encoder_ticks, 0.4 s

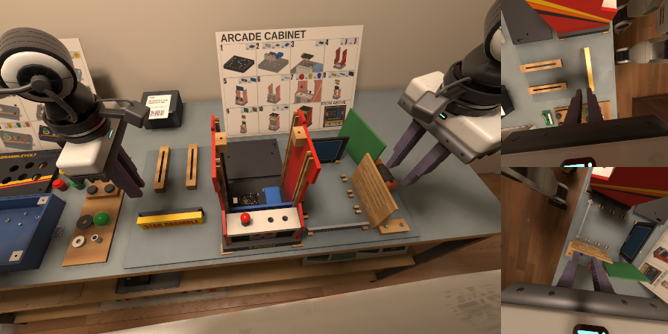R joints 110 75 -103 129 94 -95 -48, 346 -328 198, 2 -9 -100, 98 19 1, 32. L joints 107 45 -111 115 -82 78 -25, 407 188 153, 0 0 -100, -100 3 0, 12. Torso joints 387. Base. Head -8 54. Camera 142 -10 547, 58 -8 -81, -14 -99 0
3305,2898,876,3514,3120,965,1507,32,3268,2565,789,3357,1111,2932,1759,12,387,0,0,2048,1957,2662

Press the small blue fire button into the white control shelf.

3195,2965,814,3483,2961,1061,1403,32,3268,2564,789,3356,1111,2933,1759,12,387,0,0,2048,1957,2662
